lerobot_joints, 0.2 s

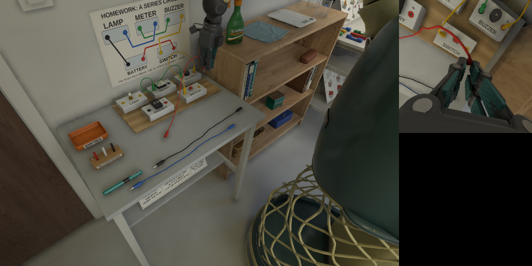R joints 150 25 16 121 -53 -39 58, 650 -234 163, 11 -1 -99, -23 -97 -1, 11. Torso joints 521. Base. Camera 344 580 647, 27 -64 -72, -92 -38 0
{"j1.pos": 150.1, "j2.pos": 24.7, "j3.pos": 16.3, "j4.pos": 120.9, "j5.pos": -52.7, "j6.pos": -39.1, "j7.pos": 57.8, "grip.pos": 10, "t1.pos": 520.9, "forward.pos": 0.0, "left.pos": 0.0, "turn_left.pos": 0.0}

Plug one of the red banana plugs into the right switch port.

{"j1.pos": 151.5, "j2.pos": 15.9, "j3.pos": 12.0, "j4.pos": 124.1, "j5.pos": -62.5, "j6.pos": -28.8, "j7.pos": 78.8, "grip.pos": 0, "t1.pos": 521.0, "forward.pos": 0.0, "left.pos": 0.0, "turn_left.pos": 0.0}
